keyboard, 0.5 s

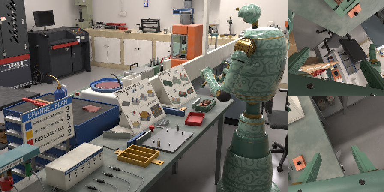R 652 725 2776, -32 90 29, 67 0 74, 66. L 549 697 2481, 54 63 56, -22 -54 81, 110. Base. Camera 1669, 0 29 96, 100 1 0

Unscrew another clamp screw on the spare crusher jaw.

L> a25 f36 s13 i11 e47 j35
